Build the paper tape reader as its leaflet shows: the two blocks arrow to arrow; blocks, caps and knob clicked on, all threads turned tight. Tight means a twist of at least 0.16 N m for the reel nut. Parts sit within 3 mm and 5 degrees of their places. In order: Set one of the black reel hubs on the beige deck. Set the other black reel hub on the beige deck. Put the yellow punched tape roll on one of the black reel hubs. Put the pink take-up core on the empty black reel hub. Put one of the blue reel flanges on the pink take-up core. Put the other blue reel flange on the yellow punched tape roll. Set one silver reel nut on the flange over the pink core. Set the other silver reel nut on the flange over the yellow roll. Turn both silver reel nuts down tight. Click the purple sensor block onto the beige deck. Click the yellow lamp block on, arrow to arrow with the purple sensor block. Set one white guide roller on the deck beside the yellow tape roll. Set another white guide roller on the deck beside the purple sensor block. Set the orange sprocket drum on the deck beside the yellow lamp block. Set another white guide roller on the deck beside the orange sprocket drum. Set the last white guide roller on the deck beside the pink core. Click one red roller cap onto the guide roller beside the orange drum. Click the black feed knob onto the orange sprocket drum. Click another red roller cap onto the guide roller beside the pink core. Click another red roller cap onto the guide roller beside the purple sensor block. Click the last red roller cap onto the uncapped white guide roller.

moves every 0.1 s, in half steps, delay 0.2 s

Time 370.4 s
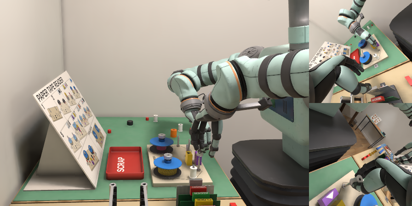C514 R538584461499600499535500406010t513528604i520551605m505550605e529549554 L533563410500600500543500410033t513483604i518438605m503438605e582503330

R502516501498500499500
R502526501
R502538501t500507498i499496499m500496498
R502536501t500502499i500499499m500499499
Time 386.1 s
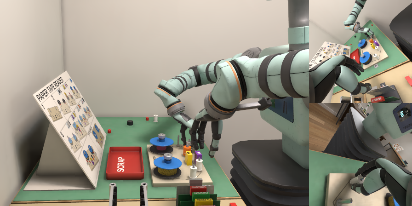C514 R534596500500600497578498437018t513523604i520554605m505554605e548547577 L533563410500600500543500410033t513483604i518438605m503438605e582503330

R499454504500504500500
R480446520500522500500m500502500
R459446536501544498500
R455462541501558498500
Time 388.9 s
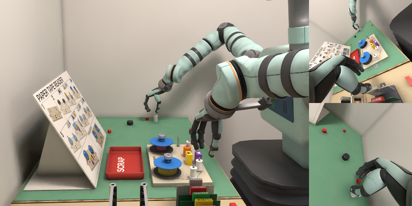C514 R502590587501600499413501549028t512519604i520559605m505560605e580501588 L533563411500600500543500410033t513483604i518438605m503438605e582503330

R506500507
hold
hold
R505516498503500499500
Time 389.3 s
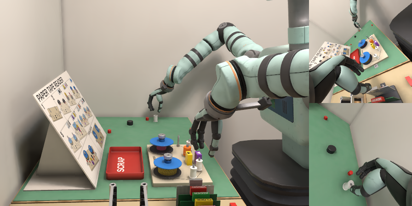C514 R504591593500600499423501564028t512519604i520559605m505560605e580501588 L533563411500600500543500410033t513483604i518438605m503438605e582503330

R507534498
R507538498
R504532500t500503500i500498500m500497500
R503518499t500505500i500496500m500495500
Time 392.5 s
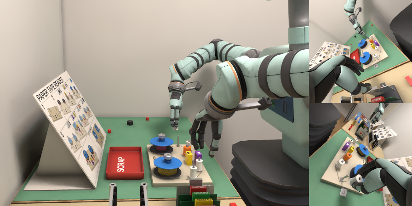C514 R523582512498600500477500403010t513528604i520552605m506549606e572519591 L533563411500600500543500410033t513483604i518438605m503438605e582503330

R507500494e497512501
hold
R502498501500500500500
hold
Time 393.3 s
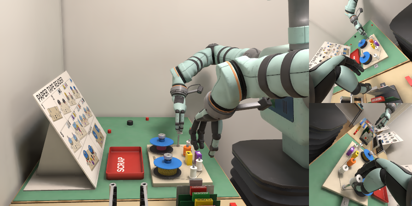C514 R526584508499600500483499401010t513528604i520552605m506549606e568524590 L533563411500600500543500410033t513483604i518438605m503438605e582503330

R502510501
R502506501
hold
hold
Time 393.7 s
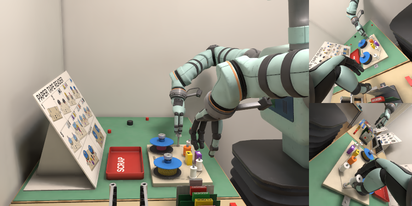C514 R525587509498600497483496401010t513528604i520552605m506549606e569525591 L533563411500600500543500410033t513483604i518438605m503438605e582503330

hold
R502516501
R502534501t500507498i500496499m499495498
R502536501t500502499i500499499m500498499
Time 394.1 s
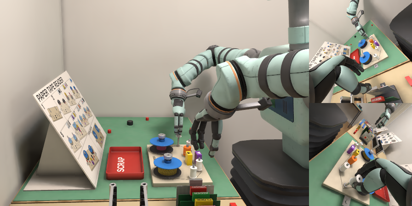C514 R525588509498600497483497401010t513528604i520552605m506549606e569526591 L533563410500600500543500410033t513483604i518438605m503438605e582503330

R502530501t500499500i500501500m500501500
R502516501t500499500
Rt500498500i500502500m500502500
Rt500497500i500502500m500503500
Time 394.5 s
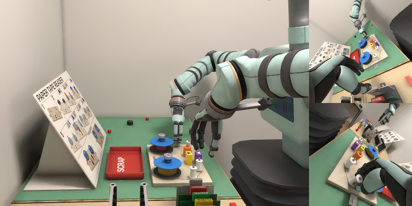C514 R525596509499600497483497401012t513527604i520553605m506550606e569532590 L533563411500600500543500410033t513483604i518438605m503438605e582503330

Rt500495500i500505500m500506500
Rt500496500i500504500m500506499
Ri500502500
R503494499t500498500i500501500
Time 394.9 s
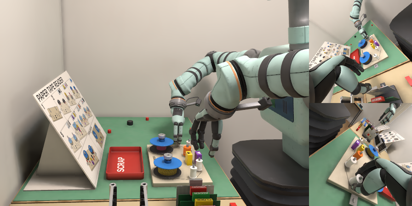C514 R525596509498600497483497401019t513523604i520556605m506555606e569532590 L533563411500600500543500410033t513483604i518438605m503438605e582503330

R503474499t500497500i500502500m499503500
R504456506500498500500t500500501i500499500m499500500
R513460535502484501500t500501500
R524472562502466501500t500501500
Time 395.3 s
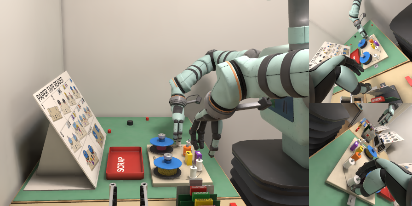C514 R525592509498600497484497401025t513521604i520559605m506559605e569530590 L533563411500600500543500410033t513483604i518438605m503438605e582503330

R527484570502450501500
R525494569502438501500
R525502576502434501500
R530506586503432499500
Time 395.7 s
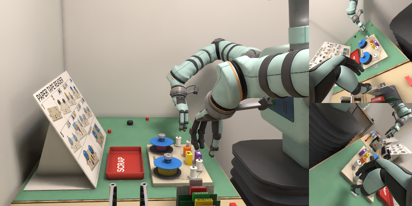C514 R530587522498600498513498401023t513521604i520557605m505558605e574518592 L533563411500600500543500410033t513483604i518438605m503438605e582503330

R535506594503432499500
R537506600503432499500
R538508602504432500500
R537508600504434500500
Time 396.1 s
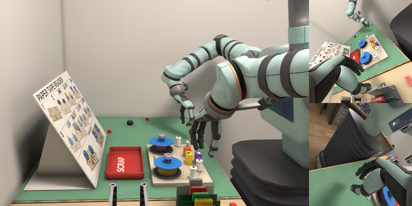C514 R536589541499600498560499420023t513521604i520557605m505558605e577514591 L533563411500600500543500410033t513483604i518438605m503438605e582503330

R529506581503446499500
R521504557503462499500
R514502531503478499500
hold
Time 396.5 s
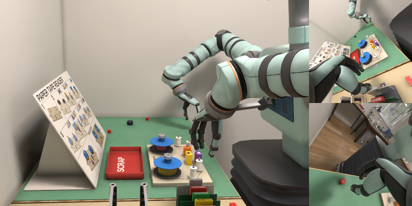C514 R543591560499600498588500453023t513521604i520557605m505558605e578509591 L533563411500600500543500410033t513483604i518438605m503438605e582503330

R504498501
hold
hold
R503510499502500501500
R503526499
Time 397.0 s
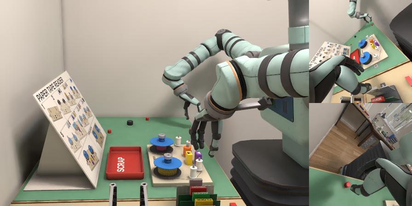C514 R544591563500600499591500459023t513521604i520557605m505558605e578508590 L533563411500600500543500410033t513483604i518438605m503438605e582503330

R503538499
R503544499502500501500
R503534499
R503520499
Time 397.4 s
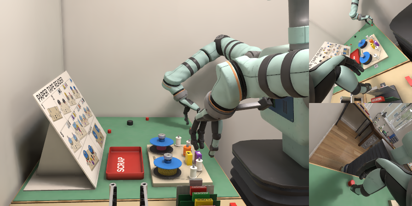C514 R544598563500600500591500459023t513521604i520557605m505558605e578514592 L533563411500600500543500410033t513483604i518438605m503438605e582503330

R503508499
hold
R503498499
Rt500502500i500498500m500498500
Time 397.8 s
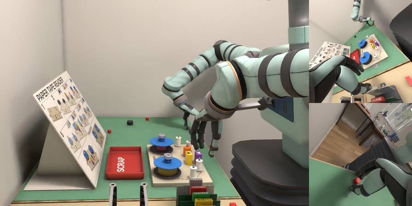C514 R544603563500600500591501459023t513521604i520557605m505558605e578520592 L533563411500600500543500410033t513483604i518438605m503438605e582503330

Rt500504500i500496500m500496500
Ri500496500
Rt500504500i500495500m500496500
Rt500504500i500495500m500496500
Rt500504500i500495500m500496500
Rt500504500i499495500m500496500
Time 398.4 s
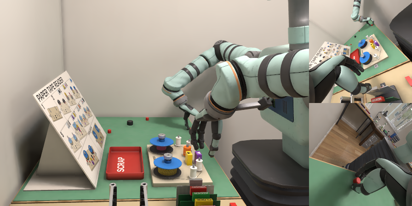C514 R544603563500600500591501459016t513525604i520553605m505554605e578520593 L533563411500600500543500410033t513483604i518438605m503438605e582503330

Rt499500500m500496500
Rt500501500i499499500m501500500
Rt500506498i499498499m500499499
R503496499t501509498i500498499m500499499
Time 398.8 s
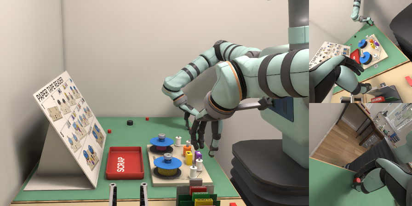C514 R544603563500600500591501459009t513527605i520548606m505550605e578520593 L533563411500600500543500410033t513483604i518438605m503438605e582503330

R503484499i500497499
R501468496500502500500i500496499m500497499
R500458483500506500500
R498452465500510500500
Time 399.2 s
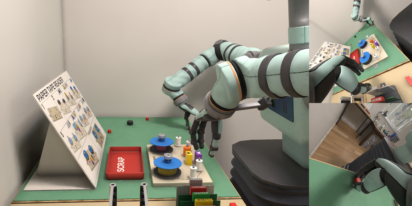C514 R544602563500600500591501459008t513529604i520549606m505550605e578519592 L533563411500600500543500410033t513483604i518438605m503438605e582503330

R494456438500516500500
R491464415501522498500
R488472406500524500500
R487478403498524499500
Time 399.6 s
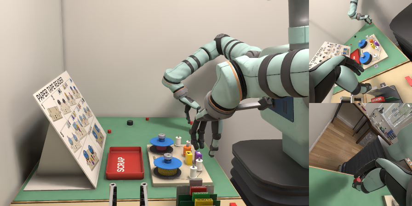C514 R543592554499600501587501451008t513529605i521548606m505550605e577513591 L533563411500600500543500410033t513483604i518438605m503438605e582503330

R488482401498524499500
R489484400498524499500
R489486400497524501500
R487488399499524502500
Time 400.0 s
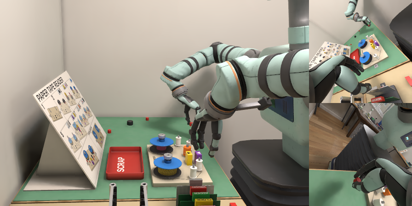C514 R540588533500600501577501436008t513529605i521548606m505550605e572524591 L533563411500600500543500410033t513483604i518438605m503438605e582503330

R487490399500524500500
R489492404498524499500
R492500424497518501500
R496506449
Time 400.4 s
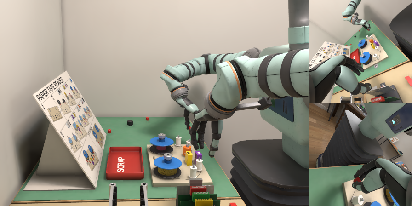C514 R536585511501600502565501424008t513529605i521548606m505550605e559536586 L533563411500600500543500410033t513483604i518438605m503438605e582503330

R499504474497504501500
hold
hold
hold
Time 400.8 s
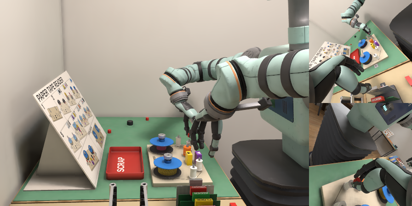C514 R535586499501600501558501418008t513529605i521548606m505550605e552543581 L533563410500600500543500410033t513483604i518438605m503438605e582503330

hold
R499504502500500494500
R499510502502500490500
R499512502503500493500
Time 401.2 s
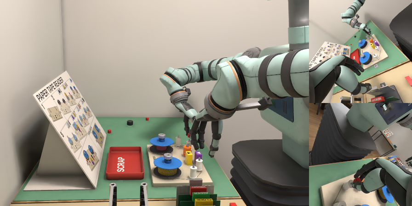C514 R535586499500600500558500418008t513529605i521548606m505550605e552543581 L533563411500600500543500410033t513483604i518438605m503438605e582503330

R502510501501500496500
R502506501
hold
hold
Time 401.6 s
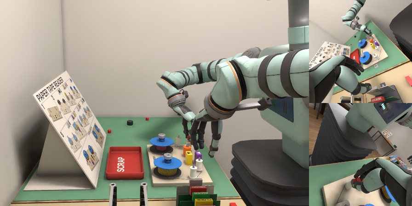C514 R534589500506600502558498418008t513529605i521548606m505550605e551545580 L533563410500600500543500410033t513483604i518438605m503438605e582503330

hold
R500498500t502510497i498495498m500495498
R500500500t502508497i499496498m500496498
R502500501t500502499i500499499m500499499
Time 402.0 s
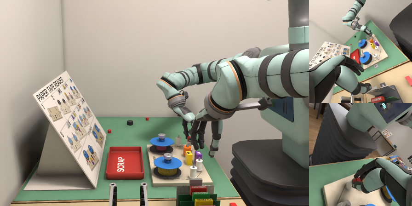C514 R534590500506600502558498418008t513529605i521548606m505550605e552545580 L533563410500600500543500410033t513483604i518438605m503438605e582503330

Rt499499500i500501500m500501500
Rt499498500m500502500
Rt499498500i500502500m500502500
Rt500497500i500502500m500503500
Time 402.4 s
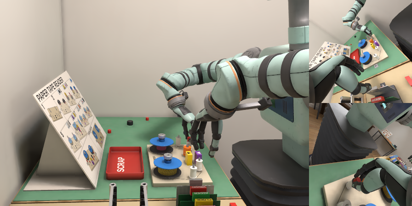C514 R534590500506600502558498418009t513528604i521549605m505551605e552545579 L533563410500600500543500410033t513483604i518438605m503438605e582503330

Rt500495500i500507500m500506500
Rt500496500m500505500
Rm500502500
hold
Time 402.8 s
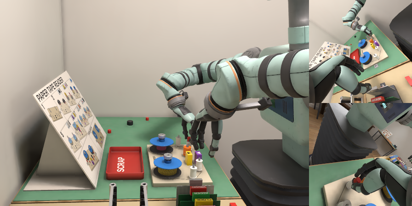C514 R534590500506600502558498418017t513524604i521553606m505555605e552545579 L533563410500600500543500410033t513483604i518438605m503438605e582503330

R503496499i499500500
R503484499499500504500
R504474495498500506500
R511478483497500507500
R519490471497500507500
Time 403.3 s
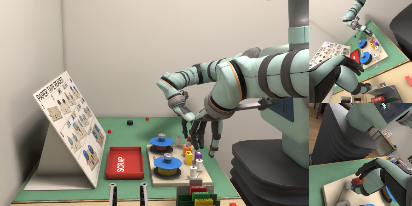C514 R534589500505600501558498418021t513523604i520557606m505556605e552545580 L533563410500600500543500410033t513483604i518438605m503438605e582503330

R514496480
R505498493499500502500
R503502499
R502506501
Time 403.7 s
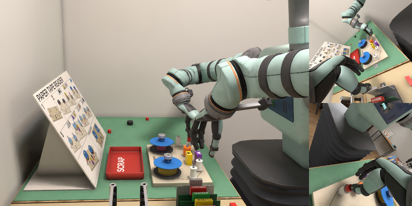C514 R537586495500600500558500418021t513523604i520556606m505556605e550545579 L533563410500600500543500410033t513483604i518438605m503438605e582503330

R502506501
R502510501
R502516501
R502518501
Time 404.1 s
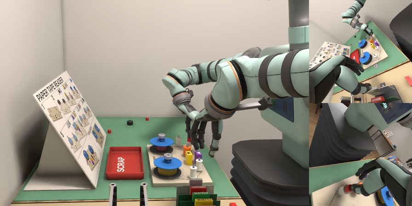C514 R537587495500600500558500418021t513523604i520556606m505556605e550545579 L533563410500600500543500410033t513483604i518438605m503438605e582503330

hold
hold
R501504503t500500501
R500494504
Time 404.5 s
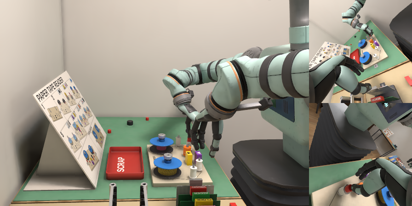C514 R537587495499600501558501418021t513523604i520556606m505556605e550545578 L533563410500600500543500410033t513483604i518438605m503438605e582503330

R495492513
R492492521
R492496521
R494502515
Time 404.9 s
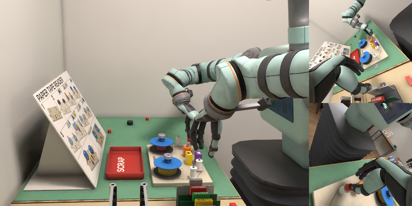C514 R536587496500600500558500418021t513523605i520556606m505556605e551544579 L533563410500600500543500410033t513483604i518438605m503438605e582503330

R497514507
R499522502
R502516501
hold
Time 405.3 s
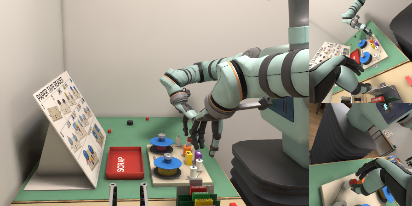C514 R534588499500600500558500418021t513523605i520556606m505556605e553544581 L533563410500600500543500410033t513483604i518438605m503438605e582503330

hold
Rt500503500i500496500m500498500
Rt500505500i500494500m500496500
Rt500505500m500496500
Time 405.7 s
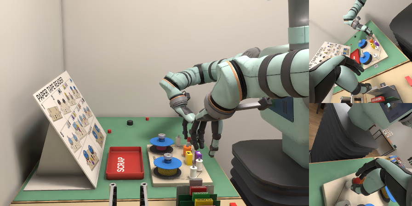C514 R535590500500600500558500418021t513523605i520556606m505556605e553545581 L533563411500600500543500410033t513483604i518438605m503438605e582503330

Rt500505500i500494500m500495500
Rt500505500i500494500m500495500
Rt500500499i500497500m500495500
Rt500502499m500499500
